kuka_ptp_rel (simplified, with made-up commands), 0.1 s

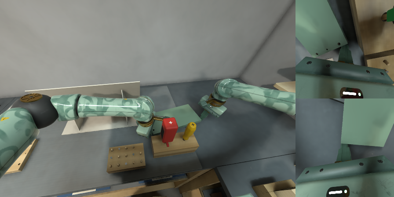R joints 78 68 -87 99 113 -85 -64, 457 -366 33, -2 16 -99, 88 46 5, 0. L joints 89 7 -102 95 99 -81 -6, 416 -64 31, 3 -16 -99, -85 51 -11, 0. Torso joints 289. Base. Head -9 45. Camera 167 -13 527, 70 -11 -71, -16 -99 0

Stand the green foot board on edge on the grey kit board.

R: PTP_REL {A1 1.08, A2 0.44, A3 0.37, A4 0.64, A5 1.24, A6 -1.63, A7 0.86}
L: PTP_REL {A1 1.20, A2 0.15, A3 0.52, A4 0.70, A5 1.41, A6 -0.76, A7 0.50}
